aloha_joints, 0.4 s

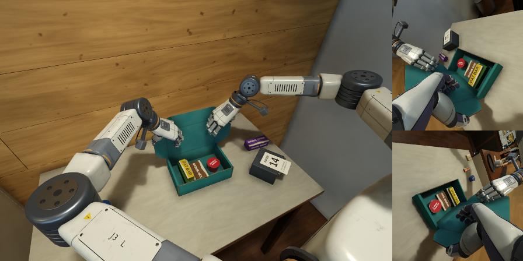R joints 91 31 -99 80 107 -53 -68, 631 -77 189, 37 -9 -92, -22 96 -19, 68, tips 14 4 124, 21 87 125, 4 87 125, -13 87 122, -26 89 109. L joints 85 39 -89 75 109 -63 -86, 644 168 188, 38 6 -92, 30 93 19, 68, tips 14 -4 124, 21 -87 126, 4 -87 126, -13 -87 121, -25 -89 109. Torso joints 754. Base. Camera 100 296 743, 68 -32 -66, -43 -90 0
[1.486, 0.676, -1.557, 1.314, 1.905, -1.107, -1.493, 0.71, 0.014, -0.004, 0.124, 0.021, -0.087, 0.126, 0.004, -0.087, 0.126, -0.013, -0.087, 0.121, -0.025, -0.089, 0.109, 1.588, 0.537, -1.723, 1.399, 1.864, -0.924, -1.181, 0.71, 0.014, 0.004, 0.124, 0.021, 0.087, 0.125, 0.004, 0.087, 0.125, -0.013, 0.087, 0.122, -0.026, 0.089, 0.109, 0.754, 0.000, 0.000, 0.000]

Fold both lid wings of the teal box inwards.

[1.549, 0.703, -1.678, 1.543, 1.649, -0.891, -0.926, 0.53, 0.015, -0.018, 0.124, 0.020, -0.082, 0.126, 0.004, -0.084, 0.126, -0.013, -0.082, 0.121, -0.027, -0.084, 0.109, 1.702, 0.483, -1.898, 1.556, 1.575, -0.749, -0.536, 0.65, 0.016, 0.010, 0.125, 0.021, 0.087, 0.125, 0.004, 0.087, 0.125, -0.013, 0.087, 0.122, -0.028, 0.090, 0.109, 0.758, 0.000, 0.000, 0.000]
